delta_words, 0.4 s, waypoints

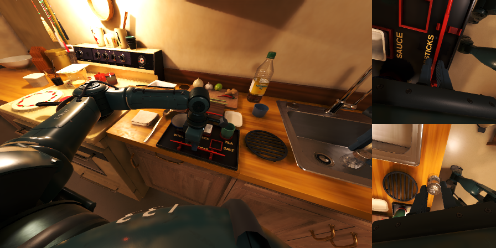R 410 239 165, 0 100 1, 8 1 -100, 28. L 37 398 311, 0 100 0, -34 0 -94, 13. Base. Head 20 42. Camera 425, 0 67 74, 100 0 0

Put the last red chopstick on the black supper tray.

R right 0 close 9 L right 2 up 58 away 16
